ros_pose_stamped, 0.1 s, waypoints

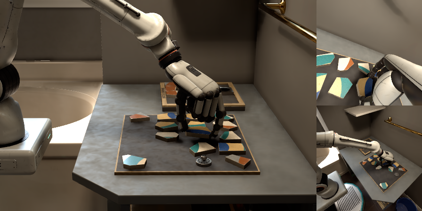R 657 -144 44, 0 0 -100, 89 -46 0, 42, tips 21 23 177, 22 111 178, 9 62 91, -14 58 81, -31 59 73. Base. Camera 520 -1418 535, 2 95 -32, 100 -2 0
pose: {position: {x: 0.6574, y: -0.1438, z: 0.0437}, orientation: {x: -0.854, y: -0.520, z: 0.000, w: 0.000}}
gripper: {position: 0.0421}
thumb: {thumb_x: 0.0212, thumb_y: 0.0228, thumb_z: 0.1766}
index: {index_x: 0.0215, index_y: 0.1106, index_z: 0.1779}
middle: {middle_x: 0.0091, middle_y: 0.0617, middle_z: 0.0906}
ring: {ring_x: -0.0142, ring_y: 0.0581, ring_z: 0.0808}
little: {little_x: -0.0308, little_y: 0.0587, little_z: 0.0734}
base: {forward: 0.0000, left: 0.0000, turn_left: 0.000}

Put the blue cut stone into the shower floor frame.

pose: {position: {x: 0.6611, y: -0.1222, z: 0.0659}, orientation: {x: -0.823, y: -0.568, z: 0.000, w: 0.001}}
gripper: {position: 0.0273}
thumb: {thumb_x: 0.0221, thumb_y: 0.0384, thumb_z: 0.1746}
index: {index_x: 0.0222, index_y: 0.0949, index_z: 0.1761}
middle: {middle_x: 0.0091, middle_y: 0.0635, middle_z: 0.0893}
ring: {ring_x: -0.0141, ring_y: 0.0600, ring_z: 0.0794}
little: {little_x: -0.0303, little_y: 0.0589, little_z: 0.0720}
base: {forward: -0.0001, left: 0.0002, turn_left: 0.000}
